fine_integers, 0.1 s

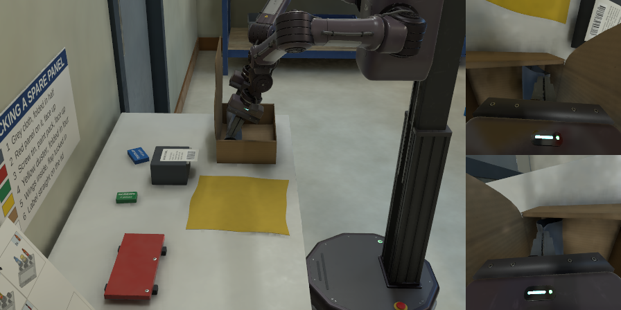R 536 -155 895, 42 0 -91, -91 0 -42, 2. L 535 53 895, 42 0 -91, 91 0 42, 2. Base. Camera 472 1636 1714, 3 -87 -50, -100 -4 0
53581,-15485,89467,-19802,19849,-4378,236,53542,5341,89453,19762,19788,4378,177,0,0,0

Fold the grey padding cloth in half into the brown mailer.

51249,-15500,87042,-20680,20707,-3055,0,51312,5272,87045,20655,20688,2934,0,5,16,0
